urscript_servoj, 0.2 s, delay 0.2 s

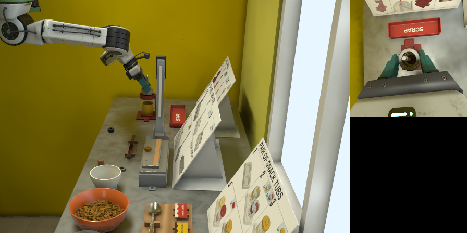R joints 35 87 -117 112 42 -79 -64, 906 59 151, 51 -24 -83, -42 -91 0, 55. Torso joints 461. Base. Camera 25 -1682 790, 47 80 -38, 86 -50 2
servoj([0.6044, 1.5129, -2.0433, 1.9518, 0.7399, -1.3784, -1.1192])
rq_move(105)
set_torso([0.461])
set_base([0.000, 0.000, 0.0000])

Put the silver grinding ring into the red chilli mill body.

servoj([0.5985, 1.5076, -2.0610, 1.9421, 0.7284, -1.3664, -1.1080])
rq_move(146)
set_torso([0.463])
